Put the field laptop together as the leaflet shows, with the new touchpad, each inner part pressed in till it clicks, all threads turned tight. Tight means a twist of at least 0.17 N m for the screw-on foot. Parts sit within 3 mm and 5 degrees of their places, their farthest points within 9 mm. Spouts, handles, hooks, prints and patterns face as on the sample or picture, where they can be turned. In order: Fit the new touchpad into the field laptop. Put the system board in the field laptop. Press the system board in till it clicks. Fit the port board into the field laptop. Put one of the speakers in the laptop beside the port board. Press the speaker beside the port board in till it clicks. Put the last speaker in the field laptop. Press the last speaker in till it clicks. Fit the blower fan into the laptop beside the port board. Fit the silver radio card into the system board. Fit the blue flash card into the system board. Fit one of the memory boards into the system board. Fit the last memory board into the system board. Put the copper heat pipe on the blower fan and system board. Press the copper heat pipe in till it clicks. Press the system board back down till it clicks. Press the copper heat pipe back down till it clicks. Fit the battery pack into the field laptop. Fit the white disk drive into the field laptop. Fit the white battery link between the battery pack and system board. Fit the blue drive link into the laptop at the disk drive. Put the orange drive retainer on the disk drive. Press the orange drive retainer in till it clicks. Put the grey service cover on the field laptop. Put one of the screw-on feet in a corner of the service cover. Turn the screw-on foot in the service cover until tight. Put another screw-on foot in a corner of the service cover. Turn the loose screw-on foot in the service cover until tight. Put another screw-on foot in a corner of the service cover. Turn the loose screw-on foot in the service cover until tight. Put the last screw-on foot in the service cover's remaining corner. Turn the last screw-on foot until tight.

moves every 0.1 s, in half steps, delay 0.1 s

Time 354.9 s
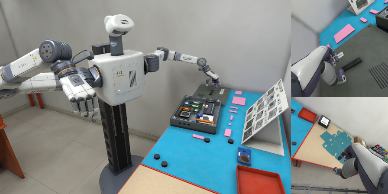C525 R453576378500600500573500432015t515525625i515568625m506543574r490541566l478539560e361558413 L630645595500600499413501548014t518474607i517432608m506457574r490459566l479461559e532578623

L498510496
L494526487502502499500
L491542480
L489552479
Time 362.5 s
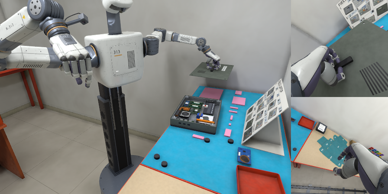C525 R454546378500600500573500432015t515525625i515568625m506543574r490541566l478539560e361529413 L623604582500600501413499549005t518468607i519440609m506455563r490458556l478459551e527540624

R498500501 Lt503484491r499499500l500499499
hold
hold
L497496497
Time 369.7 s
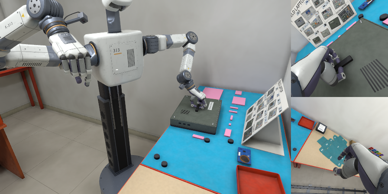C525 R453546378500600500573500432015t515525625i515568625m506543574r490541566l478539560e361529413 L580646511501600499412501547005t519468607i519440609m506455563r490457556l478458551e578551590

hold
L505502498
L509502496
L515502494
L521502489
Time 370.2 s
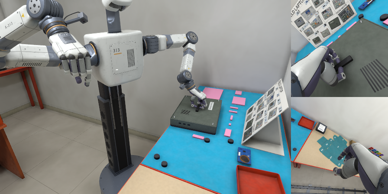C525 R453546378500600500573500432015t515525625i515568625m506543574r490541566l478539560e361529413 L581646511500600499412501547005t519468607i519441609m506455563r490457556l478458551e578551590

L527502486
L533502481t500482490
L537502480
L541502480
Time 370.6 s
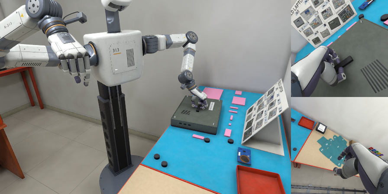C525 R453545379500600500573500432015t515525625i515568625m506543574r490541566l478539560e361529413 L582646510500600499412500548006t519470608i519443608m506455563r490457556l478458551e579550588

L543502479
L543502479
L532502484
L520504491
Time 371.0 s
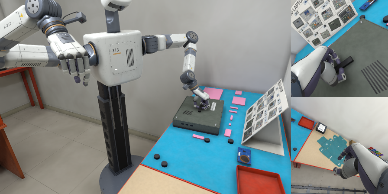C525 R452545379500600500573500432015t515525625i515568625m506543574r490541566l478539560e361529413 L585646509500600499412500548006t519471609i519444608m506455563r490457556l478458551e579550587

L509504496
L499502503
hold
hold
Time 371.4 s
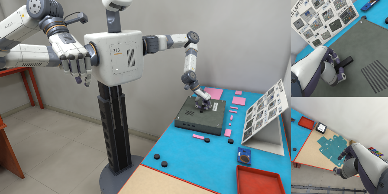C525 R453546378500600500573500432015t515525625i515568625m506543574r490541566l478539560e361529413 L587646508501600499412501547006t519469608i519442608m506455563r490457556l478458551e579550587

hold
L500498500
hold
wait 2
L500498500
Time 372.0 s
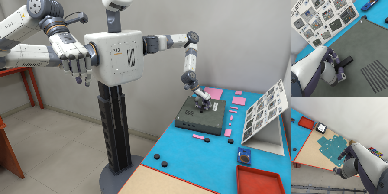C525 R454546378500600500573500432015t515525625i515568625m506543574r490541566l478539560e361529413 L587646508501600499412501547005t519469608i519442608m506455563r490457556l478458551e579550588

hold
Lt501483489i503516489
hold
Lt501483491i503515490
L500502500t501492496i502508496
L500504500t501500500i501500500
Lt500503500i500498500
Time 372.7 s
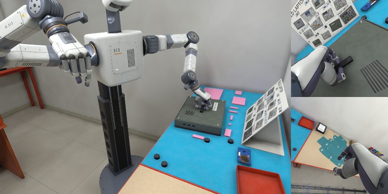C525 R454546378500600500573500432015t515525625i515568625m506543574r490541566l478539560e361529413 L587646508501600499412501547006t519469608i519441608m506455563r490457556l478458551e579550588

L500504500t500505500i500496500
L500504500t499509500i499490499m500501503r500501502l500501502
Lt499505499i499491499m500501507r501503504l500501503
Lt499501499i499495500m500502507r500502506l501502506
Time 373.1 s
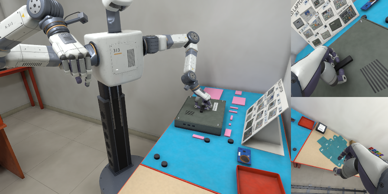C525 R454546378500600500573500432015t515525625i515568625m506543574r490541566l478539560e361529413 L587647508501600499412501547016t519476608i518434608m506456564r490458557l478459552e579550587

Lt499498499m500500506r500501504l500501504
Lt499498499m500500505r500500502
Lm500499504r500500502l500500502
L499480498r500500502
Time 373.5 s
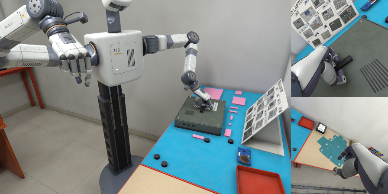C525 R454546378500600500573500432015t515525625i515568625m506543574r490541566l478539560e361529413 L587647508501600499412501547016t517475606i518432608m506457573r490460562l478460556e580550587

L499452498r500500502
L500436500r500500502l501500501e471494543
Re501498502 L499440503r500500502e474490535
L500460500l500500501
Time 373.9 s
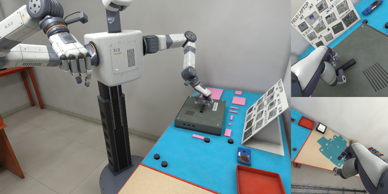C525 R454546378500600500573500432015t515525625i515568625m506543574r490541566l478539560e361529413 L587638508501600499412501547016t517475606i518432608m506456574r490460565l478460558e576550592

L500482500l500501501
L502494499
hold
hold
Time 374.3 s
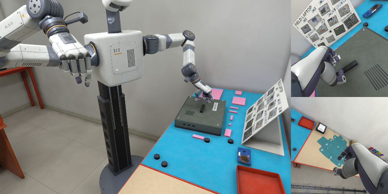C525 R454546378500600500573500432015t515525625i515568625m506543574r490541566l478539560e361528413 L587634508501600499412501547016t517475606i518432608m506456574r490460566l478461559e574549595

hold
Lt501503505i499496506m500500505
Lt501513515i500483516m499497524
Lt500526517i503471516m499474543
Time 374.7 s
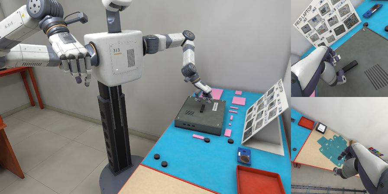C525 R454546378500600500573500432015t515525625i515568625m506543574r490541566l478539560e361528413 L586634508501600499412501547018t518476609i517429612m506457577r490460566l478461559e574549595

Lt500531512i504472509m500450543
Lt499524503i506481501m501442526
Lt498512500i504491499m501464508
Lt497506498m501481500
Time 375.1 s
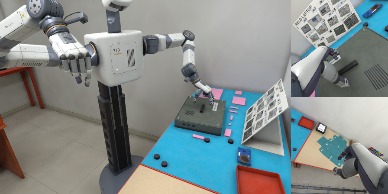C525 R454546378500600500573500432015t515525625i515568625m506543574r490541566l478539560e361528413 L587634508501600499412501547093t517509624i522396625m506404626r490460566l478461559e574549595

Li501499500
Lt499501500
L498496495500502500500t500490502i501508501m500509500
L487482480500510500500t500484502i500514501m500513500
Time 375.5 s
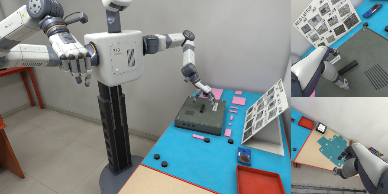C525 R454546378500600500573500432015t515525625i515568625m506543574r490541566l478539560e361528413 L586634508501600499412501548096t515511623i524396625m506396625r490460566l478461559e574549595

L474466457500520500500i500514500m500513500
L455450428500536500500i500511499m500513500
L440444404500550500500i500511500m500512501
L431444388500558500500t500498498i500513500m500512500
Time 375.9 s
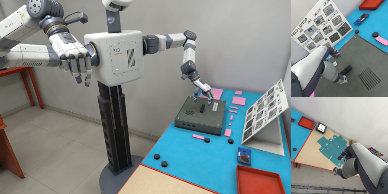C525 R454546378500600500573500432015t515525625i515568625m506543574r490541566l478539560e361528413 L579626496501600499424501565067t515496625i524414625m506413625r490460566l478461559e578549589

L430450384500558500500t500493499i500513500m500512500
L427454383501560502500t500490500i500505500m500505500e555490395
L427456383501560502500t500489500i500504500m500505500
L427458383500560500500t500499500i500500501m500501500
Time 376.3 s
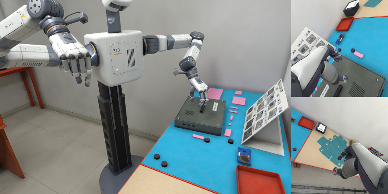C525 R454546378500600500573500432015t515525625i515568625m506543574r490541566l478539560e361528413 L567618476500600499451501587049t515488625i524425625m506423625r490460566l478461559e586549576

L426460382498560501500t501494499i500506499m500506499r500500499
L426462382498560501500t500496500i500501500m500502500r500500501
L426464382500560500500e511468364
L426468382500560500500t500495500i500501500m500502500r500500501e502460366
